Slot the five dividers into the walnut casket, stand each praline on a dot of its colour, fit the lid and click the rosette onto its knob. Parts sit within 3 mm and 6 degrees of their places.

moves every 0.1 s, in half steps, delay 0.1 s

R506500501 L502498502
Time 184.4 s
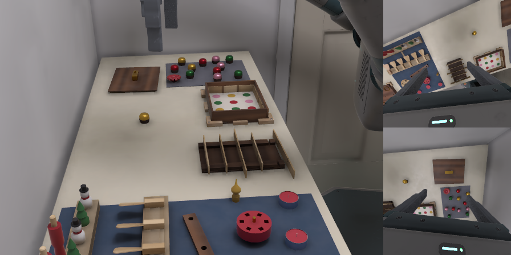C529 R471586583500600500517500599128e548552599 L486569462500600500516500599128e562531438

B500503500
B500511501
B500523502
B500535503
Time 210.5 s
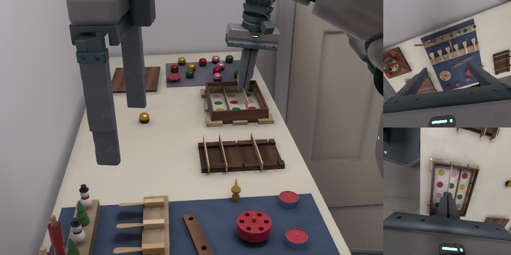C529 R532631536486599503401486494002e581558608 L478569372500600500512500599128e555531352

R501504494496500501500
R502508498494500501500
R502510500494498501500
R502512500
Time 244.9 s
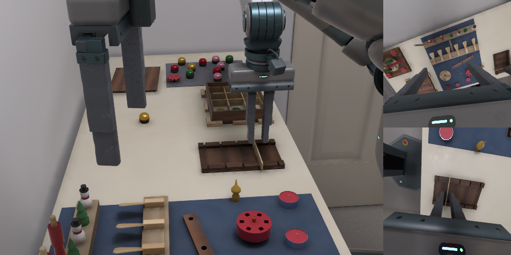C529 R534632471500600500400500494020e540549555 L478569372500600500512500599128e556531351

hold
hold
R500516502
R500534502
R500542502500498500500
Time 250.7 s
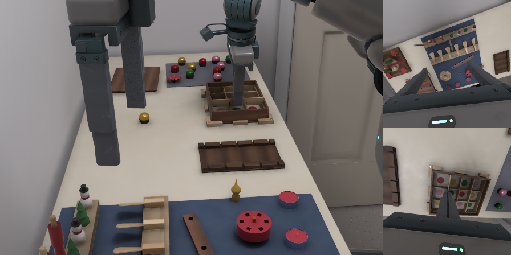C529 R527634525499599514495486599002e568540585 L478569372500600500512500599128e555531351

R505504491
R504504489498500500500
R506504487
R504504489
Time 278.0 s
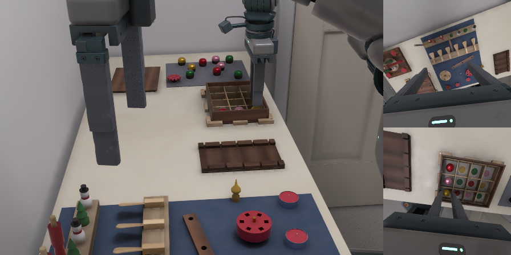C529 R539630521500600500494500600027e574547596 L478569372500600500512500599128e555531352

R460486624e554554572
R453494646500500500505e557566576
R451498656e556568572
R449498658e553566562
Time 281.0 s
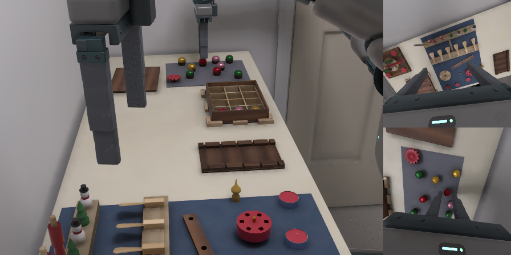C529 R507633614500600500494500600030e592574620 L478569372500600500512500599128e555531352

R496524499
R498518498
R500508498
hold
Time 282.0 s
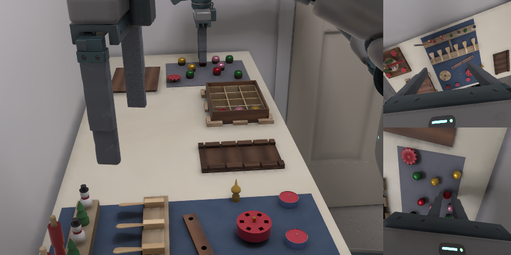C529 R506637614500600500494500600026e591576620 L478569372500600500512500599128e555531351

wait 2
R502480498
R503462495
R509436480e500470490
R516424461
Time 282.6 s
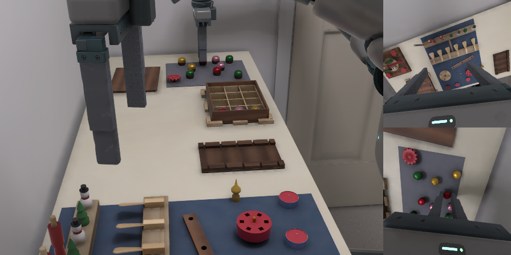C529 R507635614500600500494500600025e591575620 L478569372500600500512500599128e555531351

R529432430
R539450404
R546474385500500500500e514480498
R549488376e510482496
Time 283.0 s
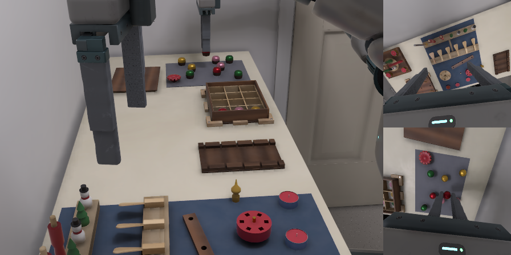C529 R511624602500600500494500600025e594570619 L478569372500600500512500599128e555531351

R550494372e505480493
R552498372e498480490
R550498372
R550498372
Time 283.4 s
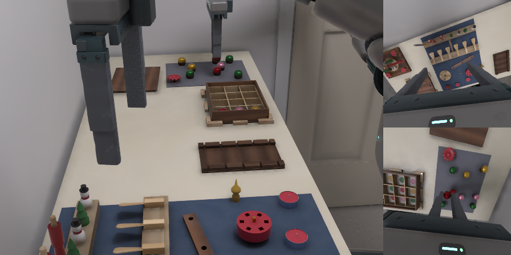C529 R518623584499600501494499600025e595567618 L478569372500600500512500599128e555532352

R550498372
R552500372e473462474
R552500372e470456468
R550500372e465450461
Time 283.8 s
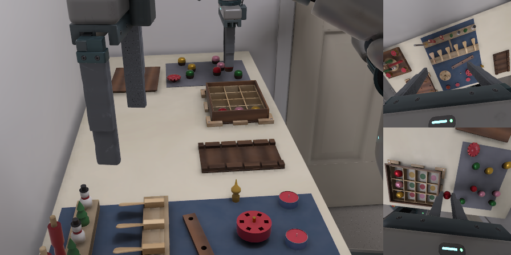C529 R526623561499600501494499600025e591561614 L478569372500600500512500599128e555531352

R550502370
R548506373
R546520383
R540536400
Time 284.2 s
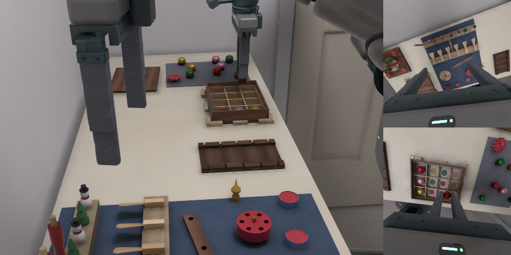C529 R533623543499600501494499600025e587554609 L478569372500600500512500599128e555531351

R528550435e459488470
R515556465e469504485
R506550489
R502538498
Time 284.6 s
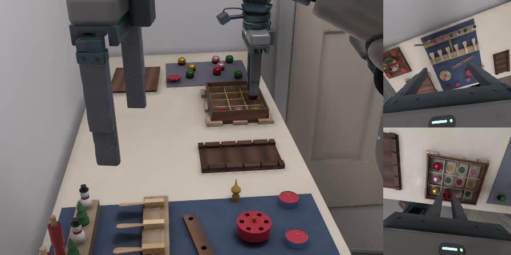C529 R538630530500600501494499600025e580551603 L478569372500600500512500599128e555531351

R502522500
hold
hold
hold
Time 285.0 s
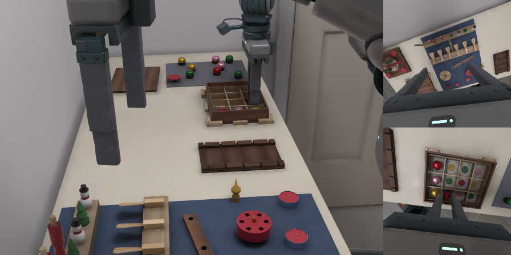C529 R538635530500600500494500600025e578553603 L478569372500600500512500599128e555531351

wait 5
R500500502
hold
hold
hold
hold
R502498500500500500503
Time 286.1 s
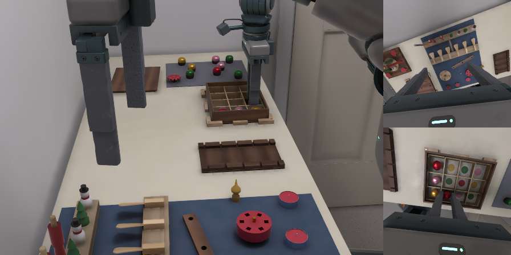C529 R538636530500600500494500600025e578553604 L478569372500600500512500599128e555531351

hold
hold
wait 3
R502486502
R502474500
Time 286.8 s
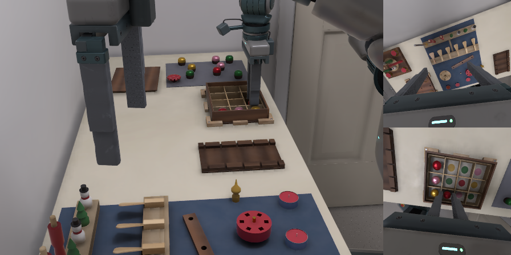C529 R538636530500600500494500600028e578553604 L478569372500600500512500599128e555531351

R502456500
R501448506
R499456543
R496470584e556530547
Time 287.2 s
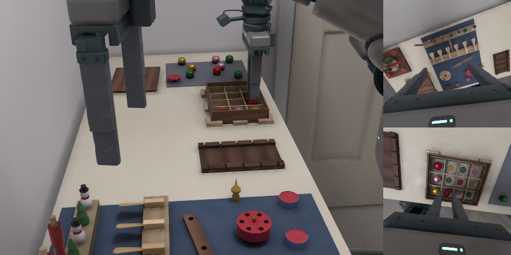C529 R538628531500600500494500600028e581551604 L478569372500600500512500599128e555531352

R492486627e576554569
R490492650500500500505
R492496659
R490498662
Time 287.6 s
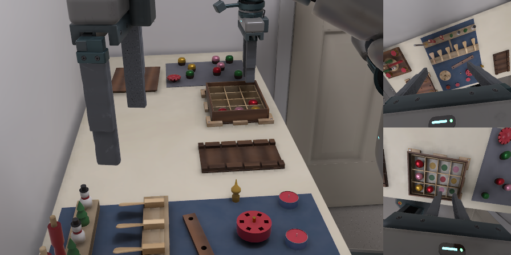C529 R536626553500600499494501600033e594562616 L478569372500600500512500599128e555531352

R490504662e571574551
R491510656e563566540
R493522629
R496532596
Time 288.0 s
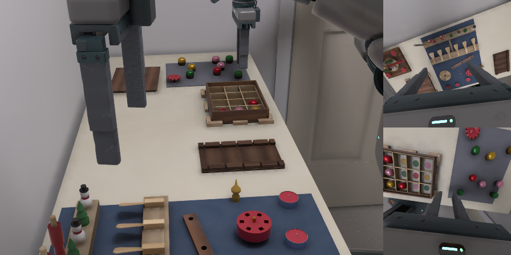C529 R535628579500600499494501600033e606574624 L478569372500600500512500599128e555531352

R497534555
R498528527
R501516508
hold
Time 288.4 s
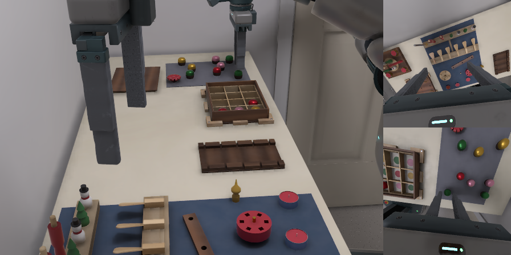C529 R534632586500600499494501600033e608578625 L478569372500600500512500599128e555532352

hold
hold
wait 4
R498510498500500500494
R496522499
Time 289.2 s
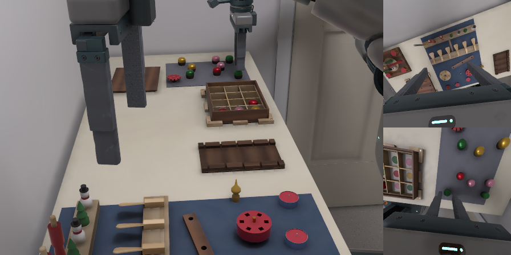C529 R534633586500600500494500600033e608579626 L478569372500600500512500599128e555531352

R496526501
R498520500
hold
hold
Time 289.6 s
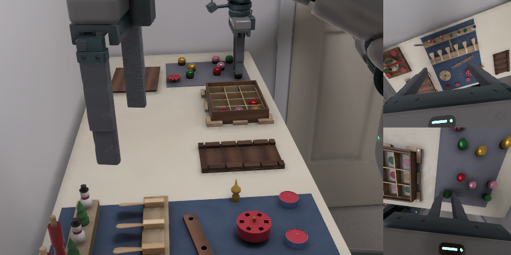C529 R533637586500600500494500600027e608580626 L478569372500600500512500599128e555531352

hold
R502498500500500502497
hold
hold
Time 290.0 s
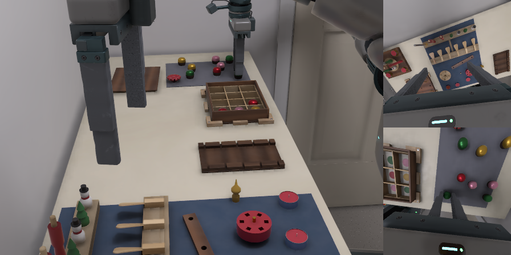C529 R533637586500600500494500600024e608580626 L478569372500600500512500599128e555531352

R502498500500500500500
hold
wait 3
R500480498
R501462496
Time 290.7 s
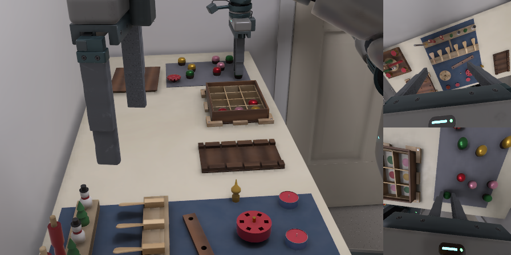C529 R534637586500600500494500600024e608580626 L478569372500600500512500599128e555532352

R499436480e486460486
R497426458
R494432424
R491452396
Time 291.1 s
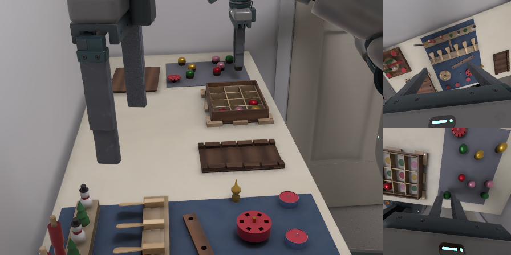C529 R533628582500600500494500600024e607576625 L478569372500600500512500599128e555531352

R490474376e434430456
R488488368e427430449
R488494364e424432444
R488498364e421436438
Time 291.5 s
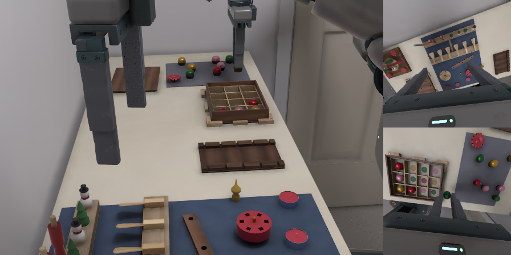C529 R531623563500600501494499600024e597565618 L478569372500600500512500599128e555531351

R488502364
R488506366
R490520376
R491534394e425472437
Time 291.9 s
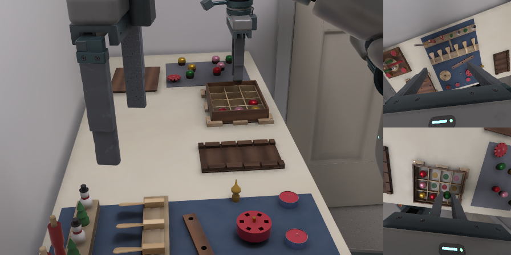C529 R528624541500600501494499600024e584554608 L478569372500600500512500599128e555531352

R495550430e445492458
R498556464e462508480
R500550490
R502538500
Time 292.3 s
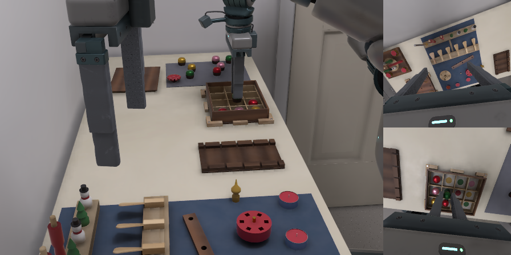C529 R527633529500600501494499600024e573552599 L478569372500600500512500599128e555531352

R502522502
hold
hold
hold
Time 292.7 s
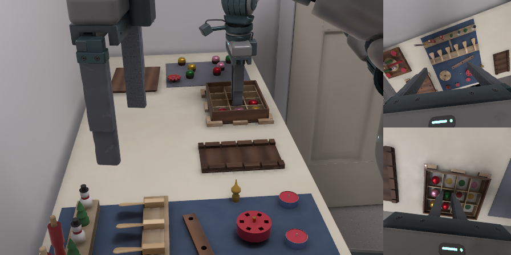C529 R527636530500600500494500600024e573553600 L478569372500600500512500599128e555531351

hold
hold
hold
R502498500500500500503
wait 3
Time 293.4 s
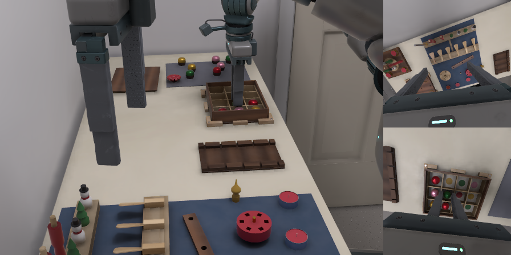C529 R527636529500600500494500600027e573553600 L478569372500600500512500599128e555531351

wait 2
R500486500
R500474500
R502456500
R501448506
R488454536
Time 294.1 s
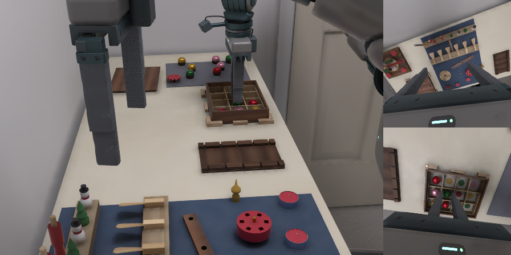C529 R527631529500600500494500600027e574552600 L478569372500600500512500599128e555531352

R472470574e529516530
R455486611e536534545
R447494634500500500505e538542548
R444498643e534546545
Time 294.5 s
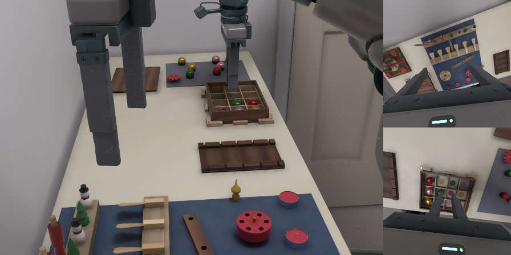C529 R522626541500600500494500600028e580555606 L478569372500600500512500599128e555531351

R445498645e529544540
R443500645e519540531
R443498645e512536524
R441498647e505532517
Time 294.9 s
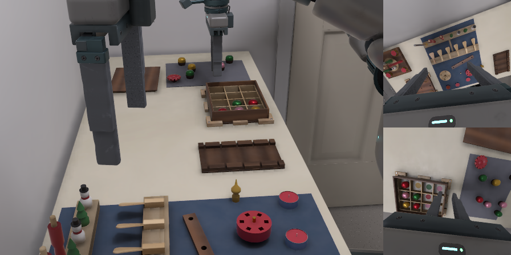C529 R513626565500600499494501600032e584562612 L478569372500600500512500599128e555531351

R443500647e500526512
R443504645
R445508635
R455520611
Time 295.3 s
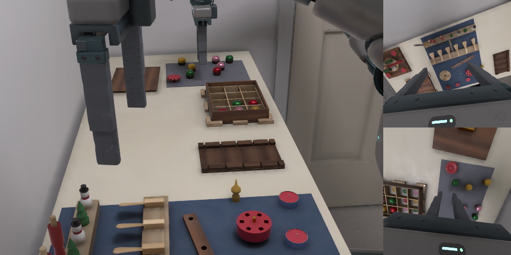C529 R503627588500600499494501600032e584567614 L478569372500600500512500599128e555531351

R469532582
R481534548
R491526522
R499514504
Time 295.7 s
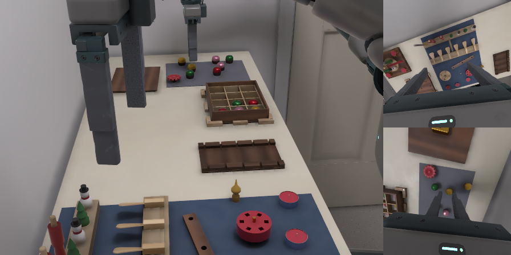C529 R498632602500600499494501600032e582571615 L478569372500600500512500599128e555531351

hold
hold
hold
R500498500
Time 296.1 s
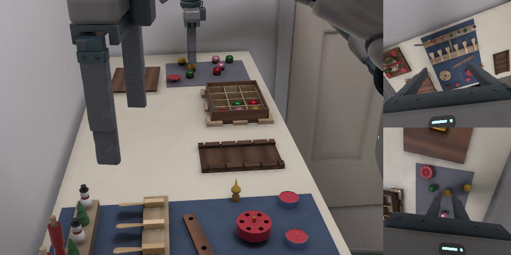C529 R498633602500600500494500600032e582571615 L478569372500600500512500599128e555531351

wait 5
R502498498
hold
hold
R500510498500500500495
R500520498e493502497
R500524500
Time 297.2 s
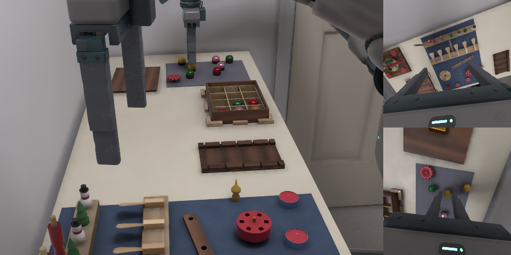C529 R498633602500600500494500600029e582571615 L478569372500600500512500599128e555531351

R500518500
R502508500
hold
R502500500
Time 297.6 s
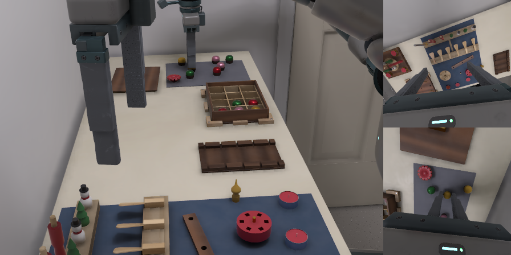C529 R497637602500600500494500600027e582572615 L478569372500600500512500599128e555532352

R502498500500500500497
hold
hold
hold
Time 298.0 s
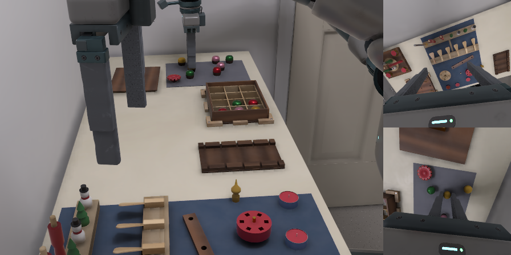C529 R497637602500600500494500600024e582572615 L478569372500600500512500599128e555532352

R502480498
R501462496
R506434477
R514422451
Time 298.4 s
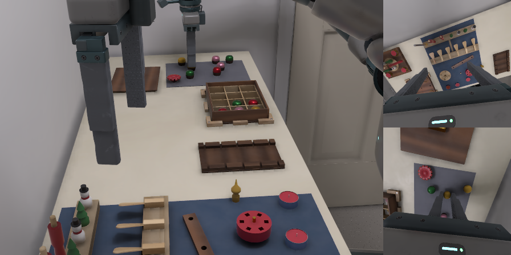C529 R497635602500600500494500600024e582571615 L478569372500600500512500599128e555532352

R525430415e501460484
R532452385e499460482
R537474366e495464481
R539490358e489470480
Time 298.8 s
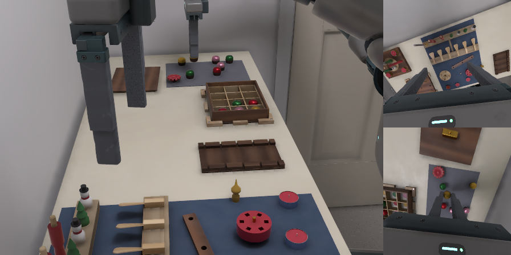C529 R501624588500600500494500600024e582564612 L478569372500600500512500599128e555531352

R541496355e482472477
R541498353e475468472
R541498353e468466465
R541500353e463464457
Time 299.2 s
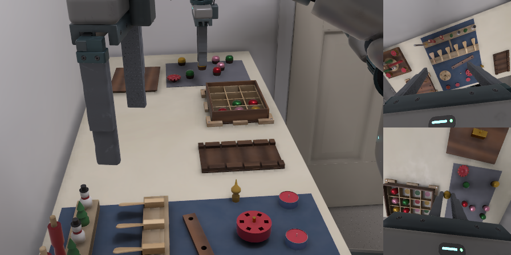C529 R506623568500600501494499600024e581560609 L478569372500600500512500599128e555531352

R541502353e460462452
R541506357e455462447
R537520368e452468445
R532534385
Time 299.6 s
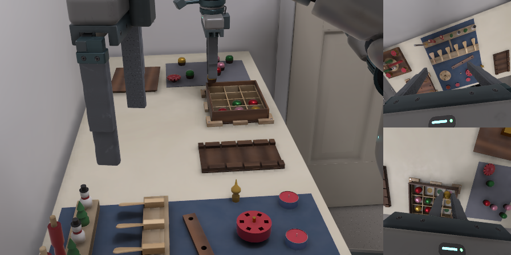C529 R513623544500600501494499600024e575553602 L478569372500600500512500599128e555531351

R522550421
R511556458
R506552487
R504540497
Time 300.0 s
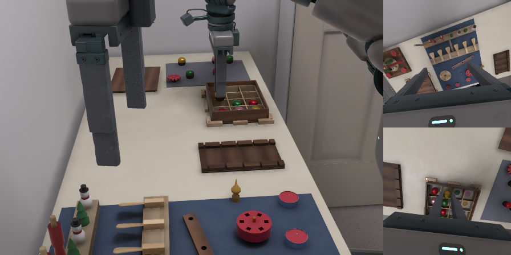C529 R516631529500600501494499600024e567552595 L478569372500600500512500599128e555531352

R502522502
hold
hold
hold
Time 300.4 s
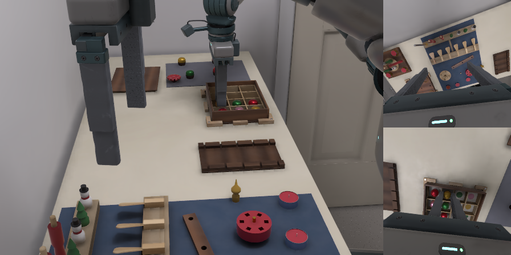C529 R517636529500600500494500600024e567554596 L478569372500600500512500599128e555531352

hold
hold
hold
R502498500500500500503
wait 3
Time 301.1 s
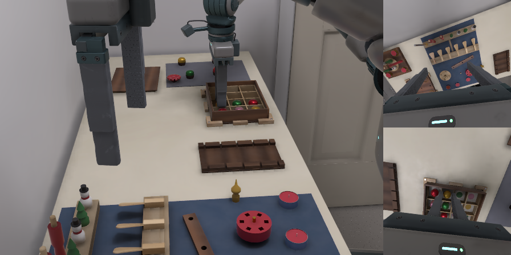C529 R517636529500600500494500600027e567554596 L478569372500600500512500599128e555531352

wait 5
R502500502
hold
hold
R502486500
R502474500
R502456500
R499448506
R488454536e520492509
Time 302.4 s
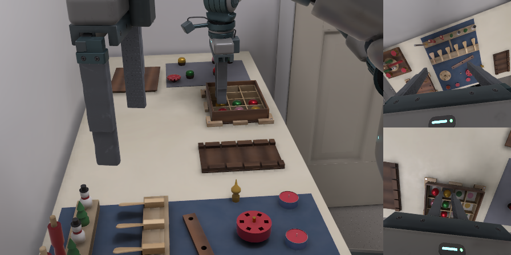C529 R517631529500600500494500600027e568552596 L478569372500600500512500599128e555531352

R477470573e527508528
R465484609e533526543
R459494630500500500505e534538549
R454498641e532542547
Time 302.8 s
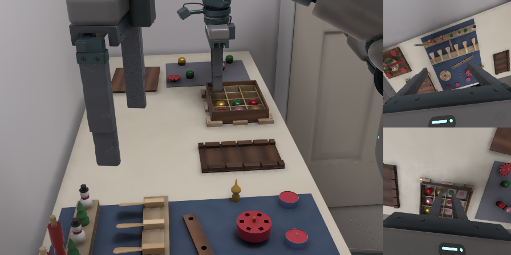C529 R513626540500600500494500600029e573555602 L478569372500600500512500599128e555531351

R453498644e527542542
R453498646e522536535
R453500644e517534528
R454504641e509530521
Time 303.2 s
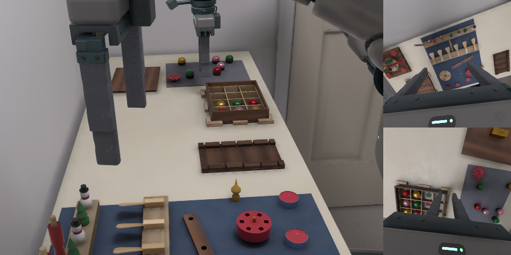C529 R505626564501600499494501600032e578561608 L478569372500600500512500599128e555531351

R457510633
R465522609
R474530579
R487532545
